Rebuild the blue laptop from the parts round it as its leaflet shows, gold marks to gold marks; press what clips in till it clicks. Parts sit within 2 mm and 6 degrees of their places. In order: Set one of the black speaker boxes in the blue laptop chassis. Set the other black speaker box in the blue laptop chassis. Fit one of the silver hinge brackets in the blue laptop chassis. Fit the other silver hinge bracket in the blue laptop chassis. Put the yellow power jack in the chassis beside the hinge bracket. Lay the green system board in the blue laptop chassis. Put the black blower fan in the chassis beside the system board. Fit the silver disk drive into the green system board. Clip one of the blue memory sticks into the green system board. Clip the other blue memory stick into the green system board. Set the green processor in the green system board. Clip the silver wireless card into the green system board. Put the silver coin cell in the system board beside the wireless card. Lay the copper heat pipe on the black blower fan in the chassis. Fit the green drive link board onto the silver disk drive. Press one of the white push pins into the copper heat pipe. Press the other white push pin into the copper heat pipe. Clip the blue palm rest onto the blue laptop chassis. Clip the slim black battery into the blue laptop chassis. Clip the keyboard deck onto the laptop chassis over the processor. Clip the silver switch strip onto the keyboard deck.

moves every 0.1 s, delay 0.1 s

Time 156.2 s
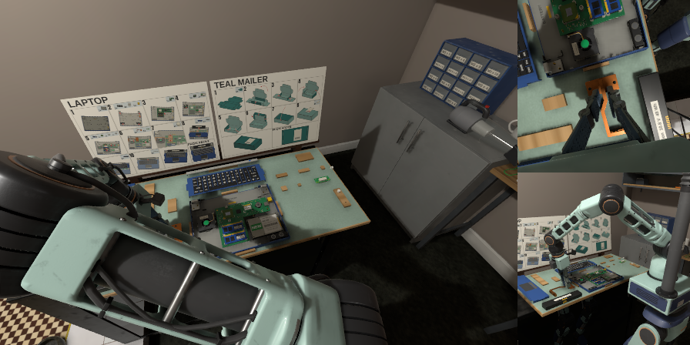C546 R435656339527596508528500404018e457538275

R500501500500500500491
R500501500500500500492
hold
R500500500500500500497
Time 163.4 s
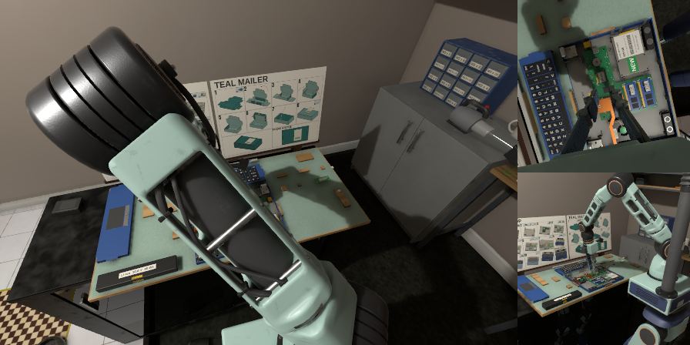C546 R488649364524597507528500404024e477522294

R553500524499500505500
R553500524499500505500
R553500524499500505500e532500529
R553500524499500505500e533503529
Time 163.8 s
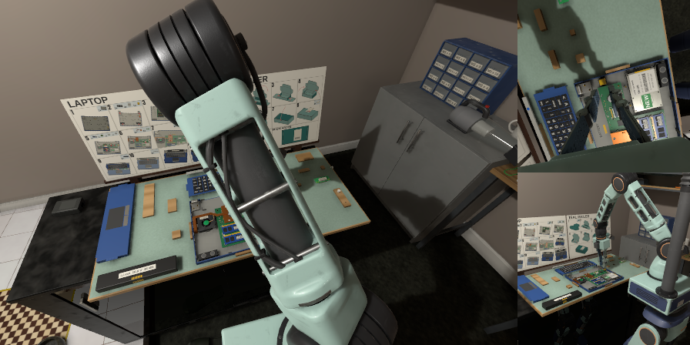C546 R511649374517599504528500404024e492520308

R553500523498500505500e535505529
R553500523499500505500e537507527
R552500523499500506500e537510526
R553500524499500505500e537513526
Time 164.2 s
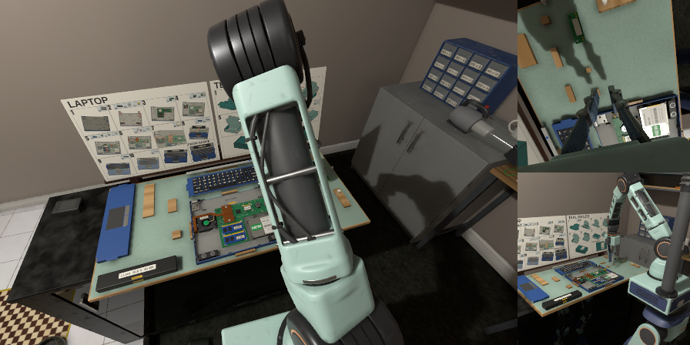C546 R534649384509600502528499404024e507522320

R551500523499500504500
R547500520499501504500
R539501517
R531502513501500501500
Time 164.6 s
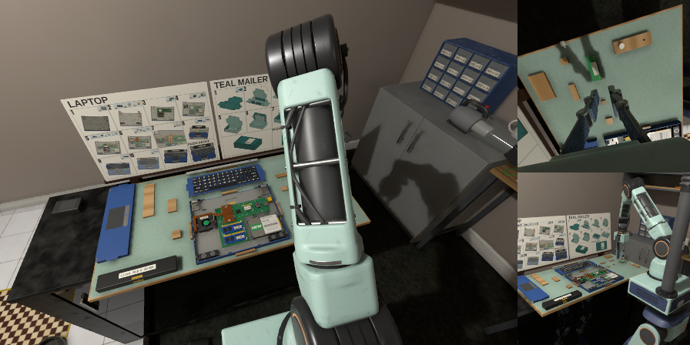C546 R556649394501600499528499404024e522528331

R519503508
R511505505
R504505502
hold
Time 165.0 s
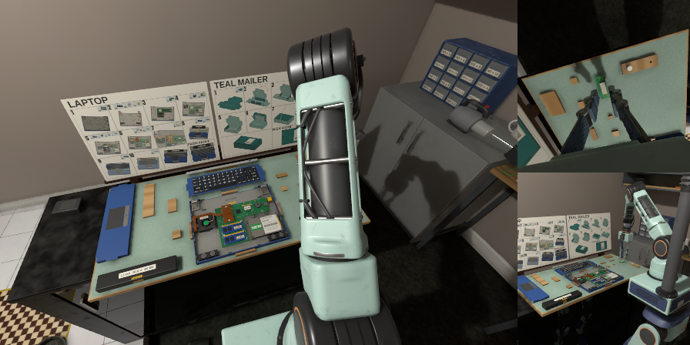C546 R566651398500600500528500404024e529532335

R500501500
hold
hold
hold
